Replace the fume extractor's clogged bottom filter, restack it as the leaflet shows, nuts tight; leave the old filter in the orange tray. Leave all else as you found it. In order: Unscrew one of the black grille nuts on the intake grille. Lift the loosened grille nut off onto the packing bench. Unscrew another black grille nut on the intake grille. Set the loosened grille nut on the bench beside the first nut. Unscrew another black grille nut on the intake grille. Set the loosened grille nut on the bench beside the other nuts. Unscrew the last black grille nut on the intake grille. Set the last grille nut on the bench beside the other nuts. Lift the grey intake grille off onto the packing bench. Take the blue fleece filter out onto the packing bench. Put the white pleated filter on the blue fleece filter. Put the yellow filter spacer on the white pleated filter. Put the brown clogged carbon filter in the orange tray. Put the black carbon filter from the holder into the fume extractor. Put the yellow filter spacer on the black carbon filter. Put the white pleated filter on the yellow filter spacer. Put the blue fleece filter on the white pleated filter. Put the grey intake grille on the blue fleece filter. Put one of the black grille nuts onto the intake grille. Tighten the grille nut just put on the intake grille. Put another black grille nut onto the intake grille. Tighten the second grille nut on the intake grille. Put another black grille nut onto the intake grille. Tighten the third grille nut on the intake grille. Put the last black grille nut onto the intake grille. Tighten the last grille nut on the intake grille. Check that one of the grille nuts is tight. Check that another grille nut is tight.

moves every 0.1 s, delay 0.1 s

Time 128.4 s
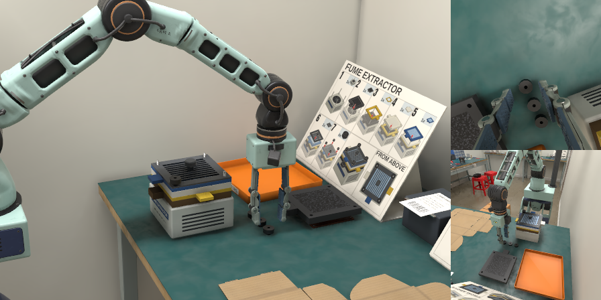C523 R525688611501600500402501480046e452574589

R498472500500549501500
R496472500500551501500
R493472500500553500500
R489474500500552500500
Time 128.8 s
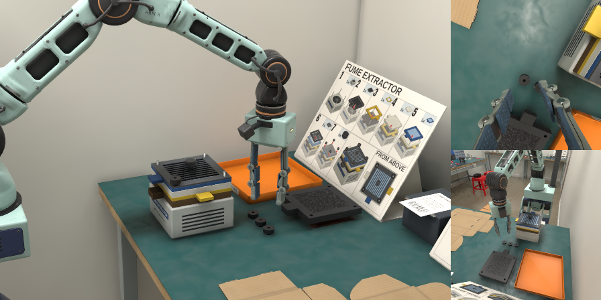C523 R523675610500600500415500552046e446568593

R485476499500552501500
R481479498500552501500
R478482498500552500500e475484511
R476485498500552500500e474485511
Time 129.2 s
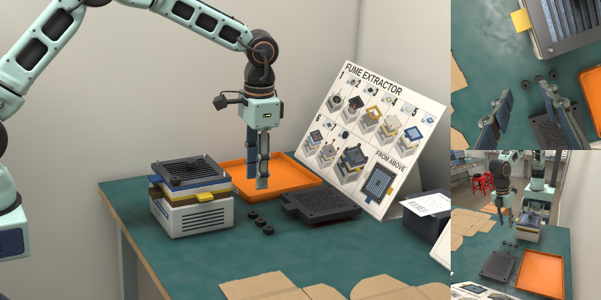C523 R516665610500600500478500598046e437561597

R475488498500551501500e476486508
R474491497500551501500e476487506
R473493497500552501500e475488506
R472493497500551501500e475489505
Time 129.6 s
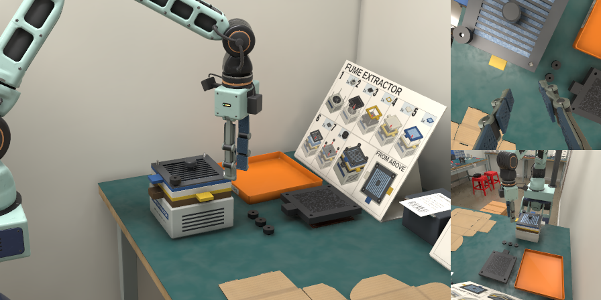C523 R505660609500600500554500584046e426554601

R473493497500551501500e475489504
R473493497500552501500e475490503
R473493498500551501500e475491502
R473493498500551501500e475491501
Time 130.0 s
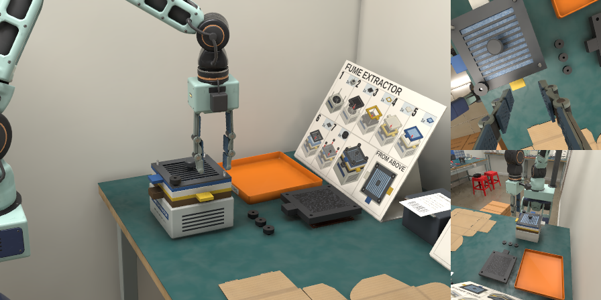C523 R492657608501600500598499520046e414549602

R472494497500551501500e475492500
R472495497500551501500
R473499498500548501500
R476505498500538501500
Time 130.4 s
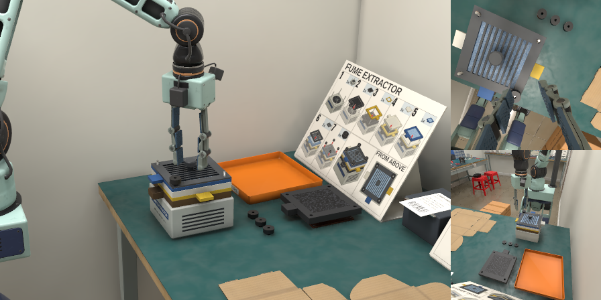C523 R480654606501600500584499446046e402545602

R481510498500525501500
R491510499500511501500
R498508500
hold
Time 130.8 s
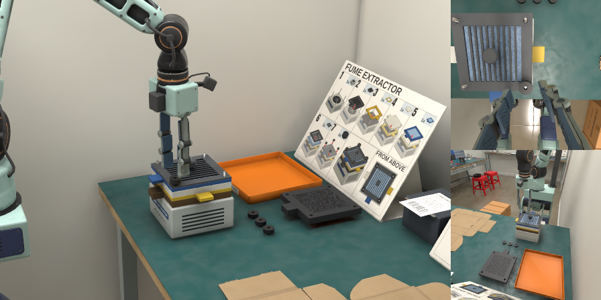C523 R473658606500600501563500422046e397544601

R500501500
R500500500
hold
R500502500
R500508500
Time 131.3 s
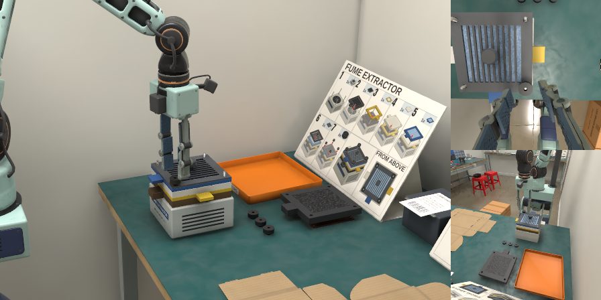C523 R474659606500600500563500422046e397544602

R500513500
R499512501
R499508500
hold
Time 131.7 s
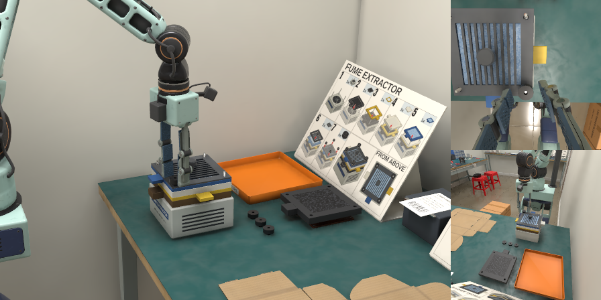C523 R473664606500600500563500422046e399546604

hold
R500500500500500500468
hold
hold
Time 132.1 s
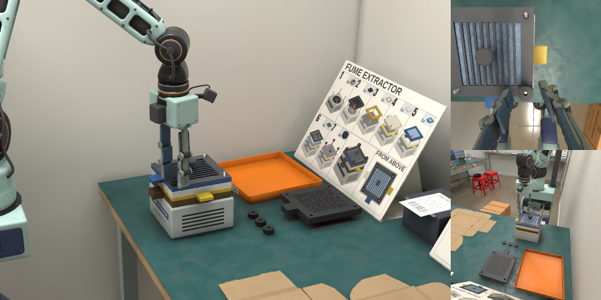C523 R473664606500600500563500422043e400546605

hold
hold
hold
R500500500500499500500
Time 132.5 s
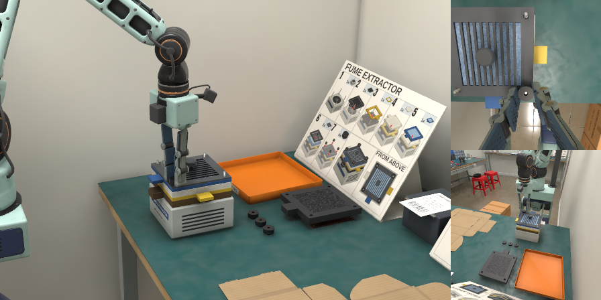C523 R473664606500600500563500422024e400546605

R500500500500482500500
R500500500500461500500
R500500500500450500500
R500500500500448499500
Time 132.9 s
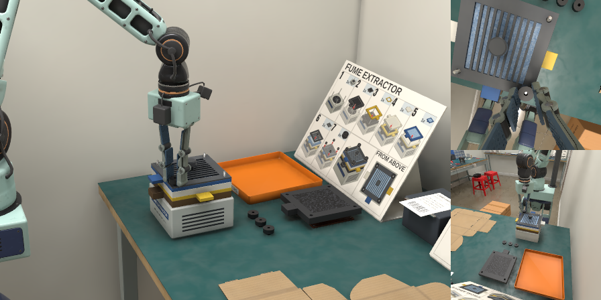C523 R473664606500600500588500452023e401545602

R500500499500447499500
R500500499500448499500
R500500499500447499500
R500500499500447499500
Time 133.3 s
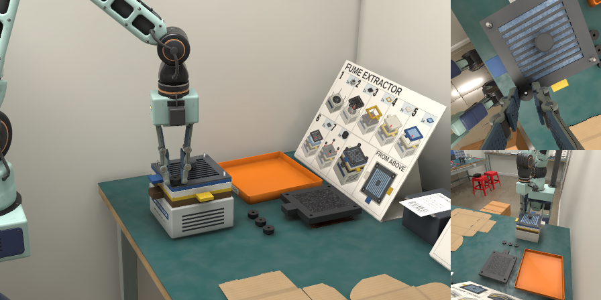C523 R473664606500600500595500530023e402543596

R500500499500448499500
R500500499500448499500
R500500499500448499500
R500500499500448499500
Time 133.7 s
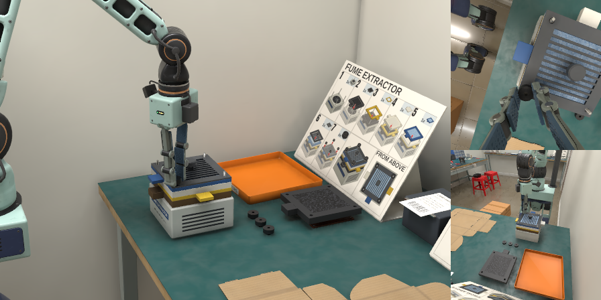C523 R473664606500600500544500590023e404542591

R500500499500448500500
R500500499500448500500
R500500499500448500500e500499496
R500500499500448500500
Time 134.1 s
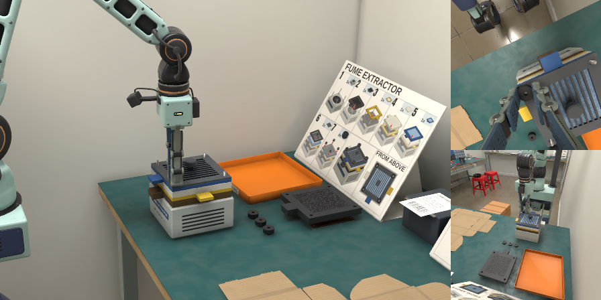C523 R473664606500600500467500594023e405541588

R500500499500447500500
R500500499500448500500
R500500499500448500500
R500500499501448500500
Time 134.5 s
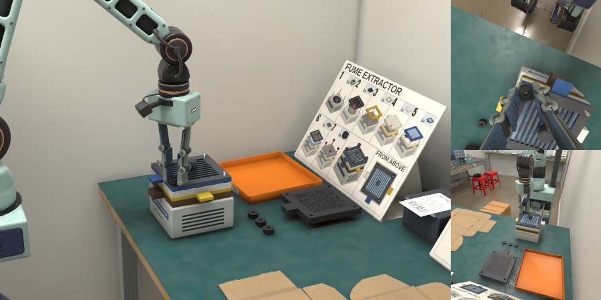C523 R473664606500600500409500541023e406541586

R500500499500447500500
R500500499500447500500
R500500499500448500500
R500500499500448499500
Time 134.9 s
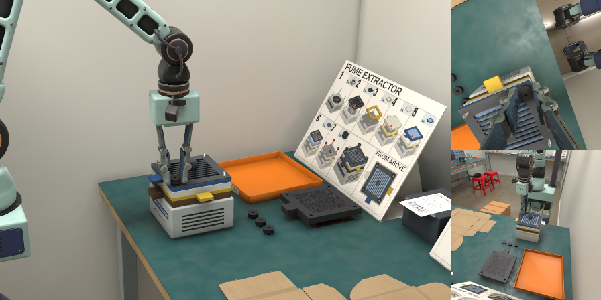C523 R473664606500600500407500463023e407541583

R500500499500446499500
R500500499500446500500
R500500499500447499500
R500500499500449499500
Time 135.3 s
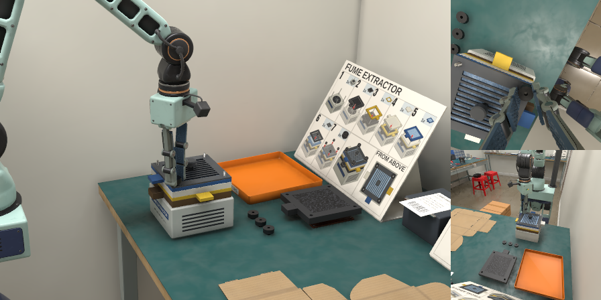C523 R473664606500600500463500407023e408541581

R500500499500466500500
R500500498500486500500
hold
hold
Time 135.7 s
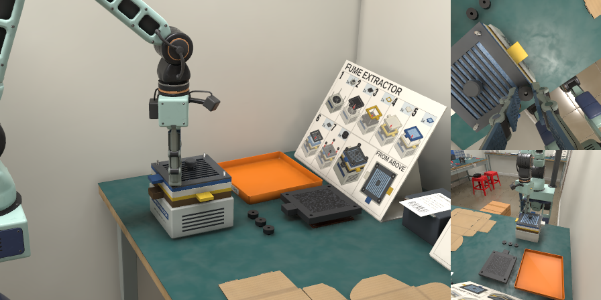C523 R473664606500600500503500400023e408541580

R500500500500500500500
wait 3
R500500499500504500512
R500500499500524500500
R500500499500545500500
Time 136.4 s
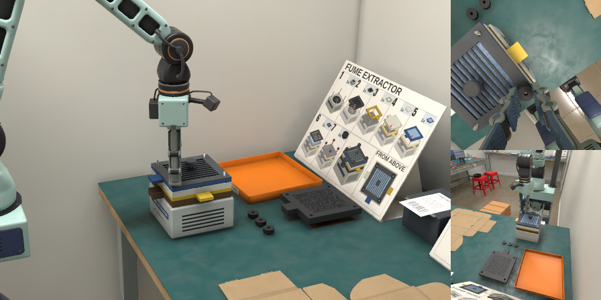C523 R473664606500600500501500400025e408541580

R500500500500553500500
R500500500500555500500
R499500500500556500500
R499500500500555500500
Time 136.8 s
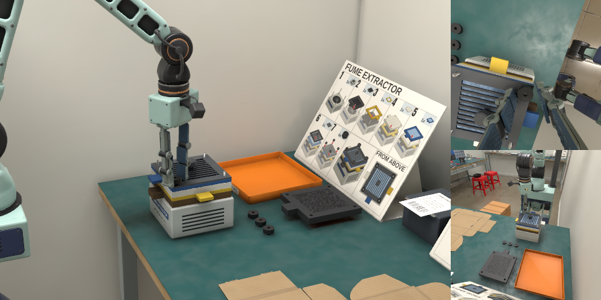C523 R473664606500600500433500426035e407541581

R500500500500554500500
R501500500500554500500
R501500501500555500500
R500500501500555500500
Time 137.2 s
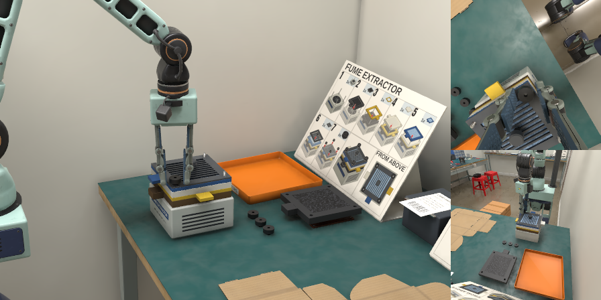C523 R473664606500600500400500501035e407541583

R500500500500555501500
R500500500501555501500
R500500500500555500500e496501508
R499500500500554500500
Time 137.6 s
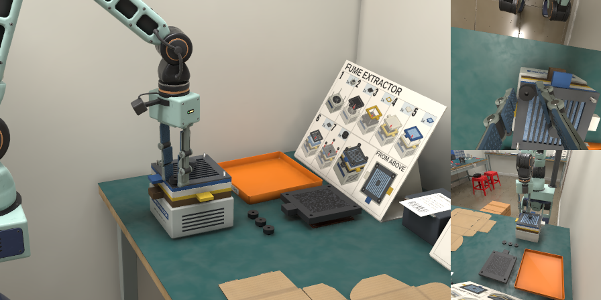C523 R474664606500600500434500575035e406541585

R499500501500556500500
R500500499500555500500
R500500500500555501500
R500500500500554501500
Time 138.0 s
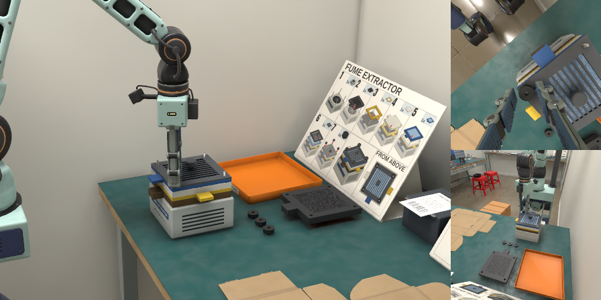C523 R473664606500600500512500599035e404541588

R501500500500554500500
R500500500500554500500
R500500500500555500500e496501510
R500500501500554500500
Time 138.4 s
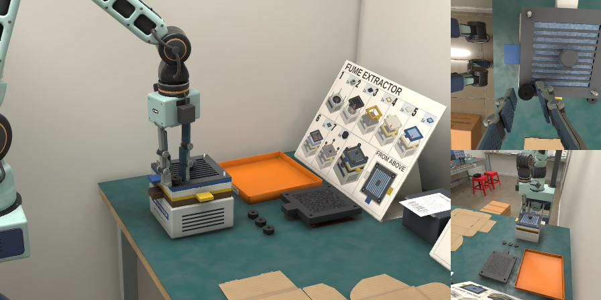C523 R473664606500600500581500558035e404542591

R500500501500554500500
R500500500500555500500
R500500500500555500500
R500500500500554500500
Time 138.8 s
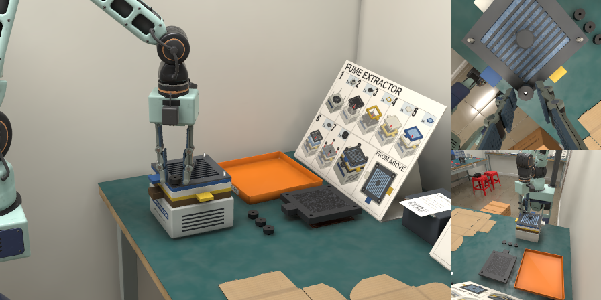C523 R473664606500600500598500478035e402543595

R500500500500555501500e495505517
R500500500500547501484
R500500501500508500500
R500500500500467499500
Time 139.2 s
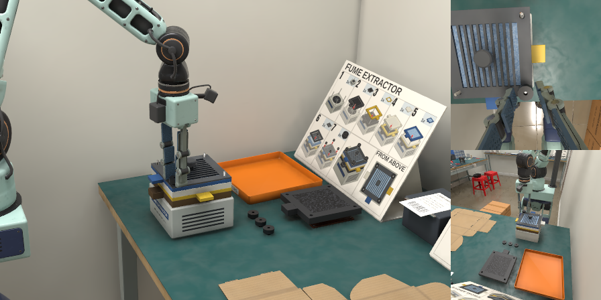C523 R473664606500600500553500415034e400545601

R500500499500449499500
R500500499500445500500
R500500499500444500494
R500500499500444500500
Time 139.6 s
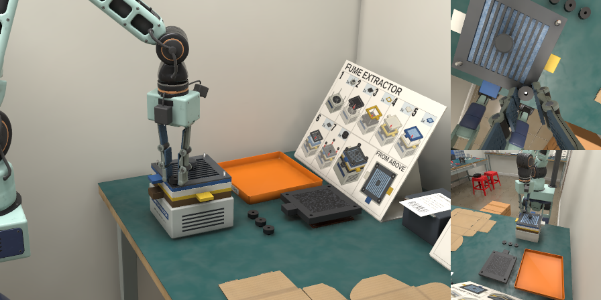C523 R473664606500600500593500464025e402543596

R500500499500446500500
R500500499500445500500
R500500499500445499500
R500500499500444499500
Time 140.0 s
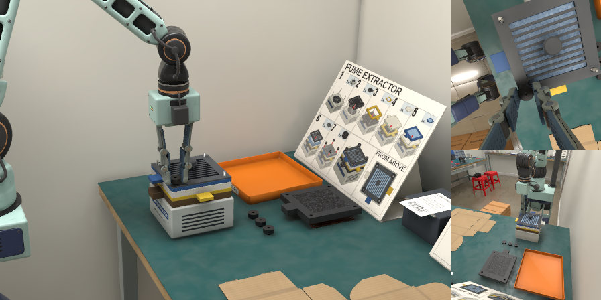C523 R473664606500600500589500545025e404542591

R500500499500445500500
R500500499500445500500
R500500499500446499500
R500500499500446499500
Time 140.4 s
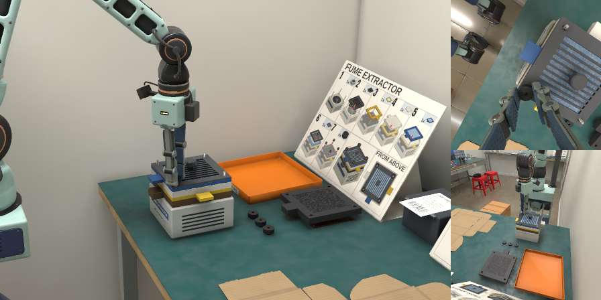C523 R473664606500600500525500597025e405542588

R500500499500446500500
R500500499500446500500
R500500499500444500500
R500500499500444500500
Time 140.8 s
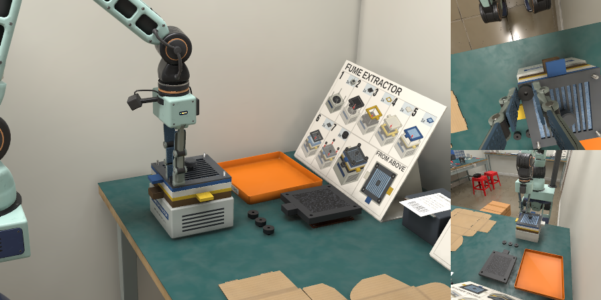C523 R473664606500600500446500584025e406541585

R500500499500444499500
R500500499500445499500
R500500499499446499500
R500500499499446499500e500500500
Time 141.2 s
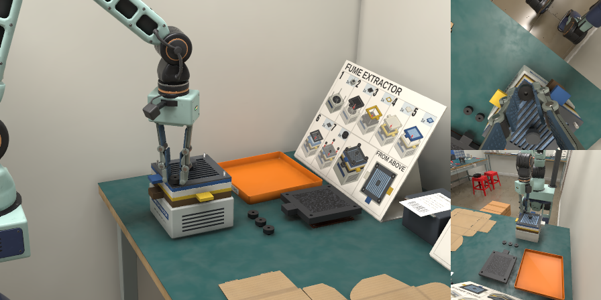C523 R473664606500600501401500514025e407541582

R500500498499445500500
R500500499500445500500
R500500498500446500500
R500500499500445499500
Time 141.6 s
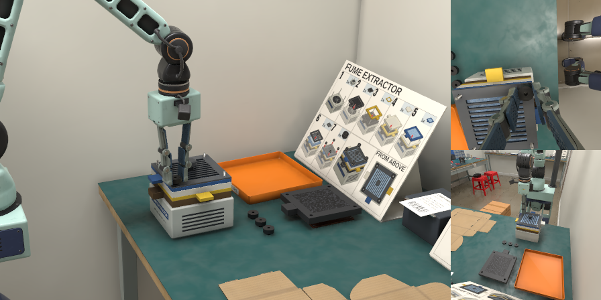C523 R473664606500600500422500437024e407541582

R500500499500445499500
R500500499500448499500
R500500498500468500500
R500500498500490500500
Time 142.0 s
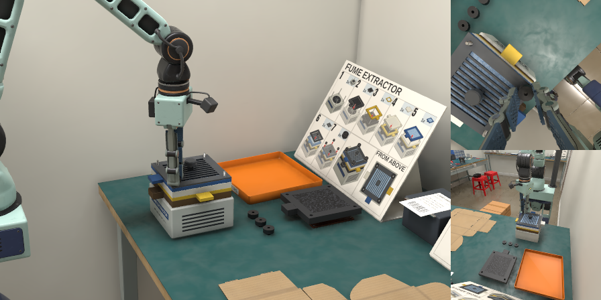C523 R473664606500600500494500400024e408541580

hold
hold
R500500500500500500500
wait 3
R500500499500524500511
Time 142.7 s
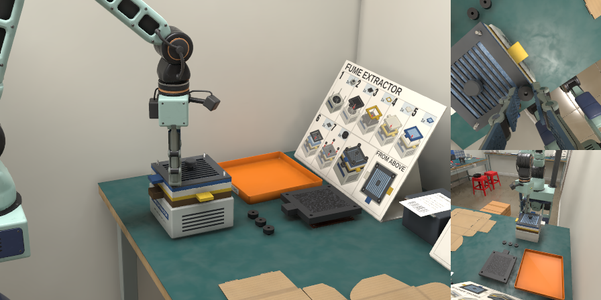C523 R473664606500600500503500400024e408541579

R500500498500547500500
R500500499500555500500
R500500500500556500500
R500500501500555500500
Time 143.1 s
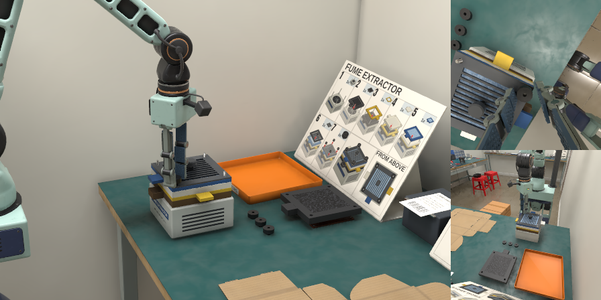C523 R473664606500600500449500414036e407541580

R500500500500554501500
R500500500500554501500
R500500500500554500500
R499500500500554500500
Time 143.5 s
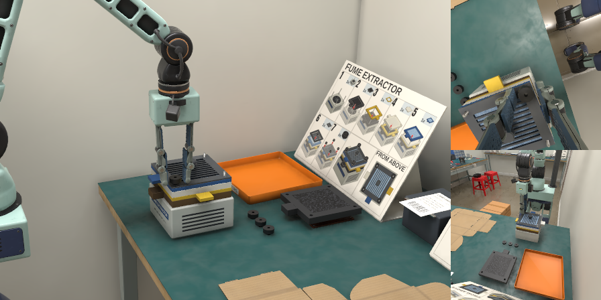C523 R473664606500600500402500480035e407541582

R500500500500554500500
R500500500500556500500
R500500501500555501500
R500500501500554501500
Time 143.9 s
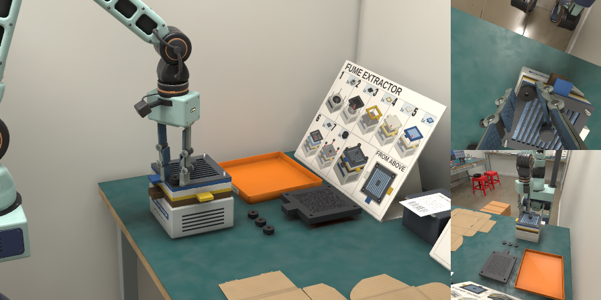C523 R473664606500600500420500560036e406541584

R500500500500555500500e497501509
R500500500500555500500
R500500500500555500500
R500500500500555500500
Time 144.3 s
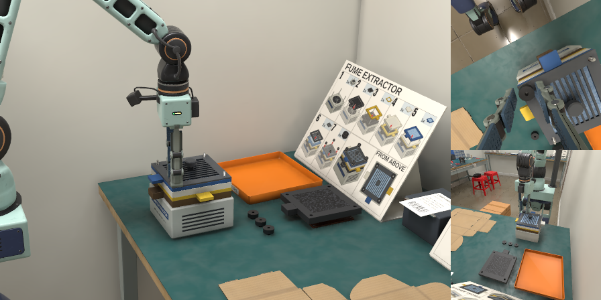C523 R473664606500600500490500599036e405541587

R500500500500555500500
R500500500500555500500
R500500500501555500500
R500500500501555500500
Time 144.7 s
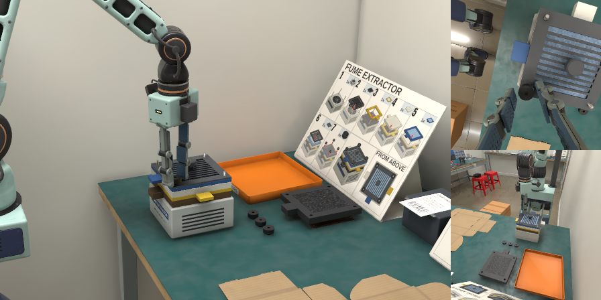C523 R473664606500600500568500574035e404542589

R500500500500554501500
R500500501500554501500
R500500500500554500500e496503512
R500500500500555500500
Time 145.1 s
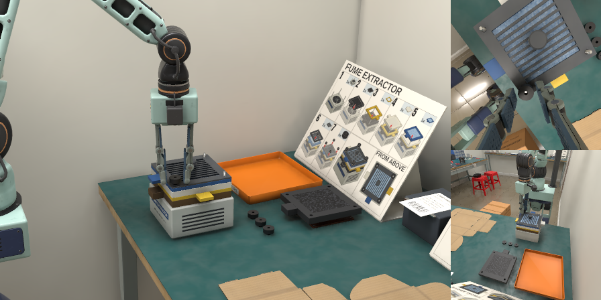C523 R473664606500600500600500499035e403542592

R500500501500555500500
R500500500500554500500
R500500500500547501484
R500500500500508500500
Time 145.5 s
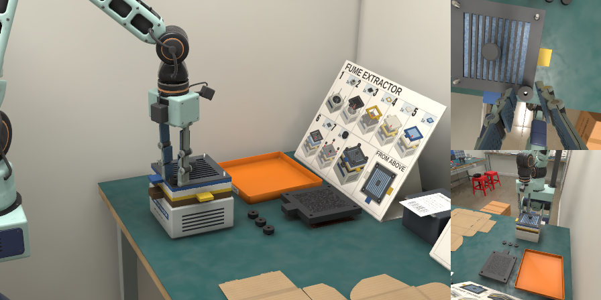C523 R473664606500600500566500425035e401543598

R500500500500467500500
R500500499500448500500
R500500499500444500500
R500500499500444500493
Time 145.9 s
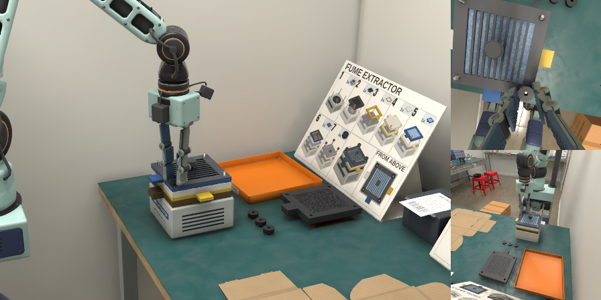C523 R473664606500600500584500445025e402543596

R500500499500445499504
R500500499500445499500
R500500499500445500500
R500500499500445500500
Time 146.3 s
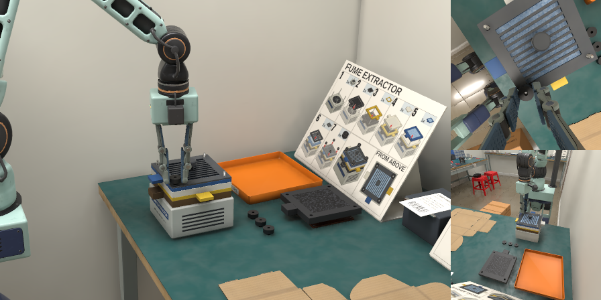C523 R473664606500600500597500526025e403542591

R500500499500445499500
R500500499500444499500
R500500499500446500500
R500500499500445500500
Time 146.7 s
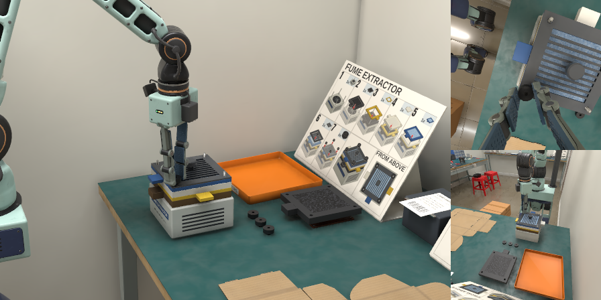C523 R473663606500600500545500589025e405541588

R500500499500446499500
R500500499500444499500
R500500499500444500500
R500500499500445500500
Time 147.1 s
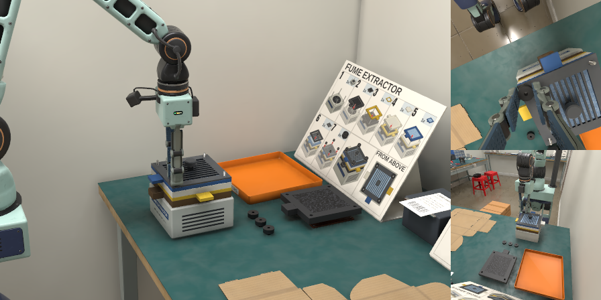C523 R473663606500600500464500593025e405541585

R500500499500445500500
R500500499500445500500
R500500499499445500500
R500500499500444499500
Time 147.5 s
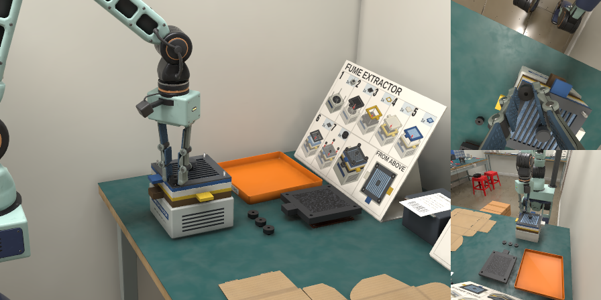C523 R473663606500600501407500536025e406541583

R500500499500445499500e500500499
R500500499500445499500
R500500499499445499500
R500500499499445499500
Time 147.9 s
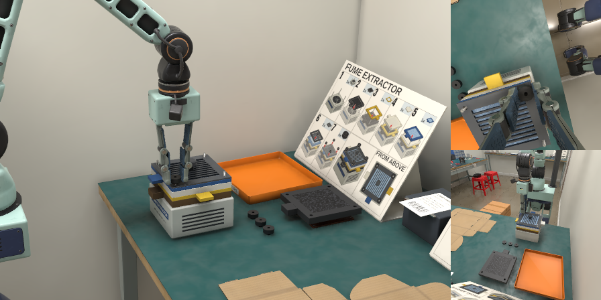C523 R473663606500600501411500454025e407541582

R500500499500444499500
R500500499500446500500
R499500499500449500500
R499500498500469500500
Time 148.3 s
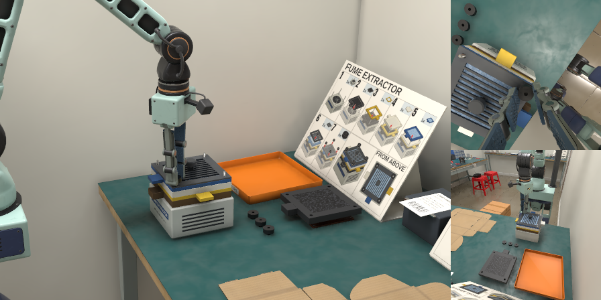C523 R473663606500600500475500403025e408541580

R499501498500489500500
hold
hold
R500500500500500500500
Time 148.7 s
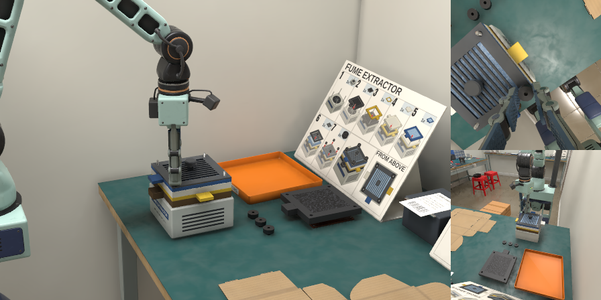C523 R473663606500600500503500400025e408541579

hold
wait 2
R500500499500524500510
R499500498500547500500
R499500498500556500500
